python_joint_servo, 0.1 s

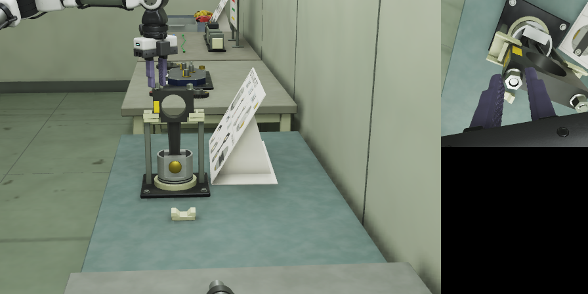R joints -74 111 91 90 69 89 -142, 721 251 304, 0 0 -100, 80 60 0, 25. Torso joints 668. Base. Camera 778 -1414 641, 7 95 -30, 100 -7 0
arm.servo_j([-1.297, 1.943, 1.586, 1.569, 1.202, 1.556, -2.482])
arm.gripper.move(0.025)
torso.move(0.668)
base.move(0.000, 0.000, 0.000)

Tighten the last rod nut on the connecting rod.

arm.servo_j([-1.295, 1.950, 1.596, 1.568, 1.193, 1.549, -2.564])
arm.gripper.move(0.000)
